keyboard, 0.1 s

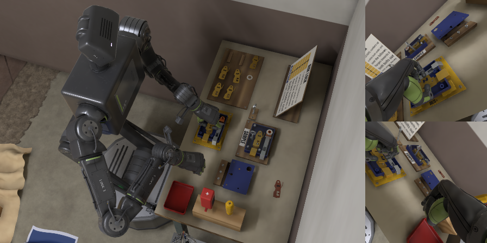R -74 1665 682, -1 100 0, 100 1 8, 0, tips 21 44 80, 18 47 124, 6 44 74, -10 40 66, -22 39 60. L -12 1720 882, 2 100 1, -94 2 35, 10, tips 17 -29 106, 18 -65 108, 6 -44 68, -10 -41 60, -22 -40 55. Base. Camera 1755, -6 88 47, 100 7 0

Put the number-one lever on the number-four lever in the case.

L> f3 i1 j1 x10
